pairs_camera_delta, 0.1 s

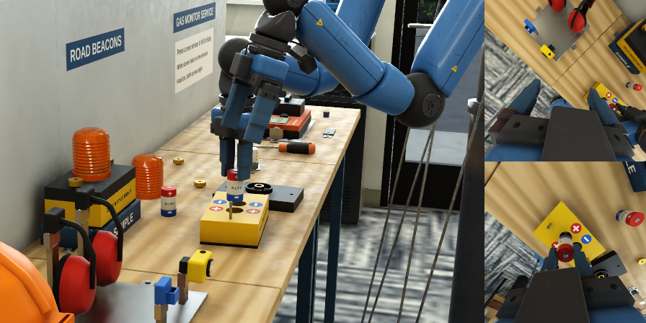R -13 20 1578, -2 96 27, -74 -20 64, 32. L -1 -56 1323, -31 94 15, -36 -26 89, 94. Base. Camera 1426, 3 -96 -27

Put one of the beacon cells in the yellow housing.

R: position x=-1 y=+8 z=+3 rotation rx=-0.2 ry=-0.1 rz=+0.4 grip=-8 | L: position x=+0 y=+0 z=+0 | base forward=+0 left=+0 turn_left=+0.0
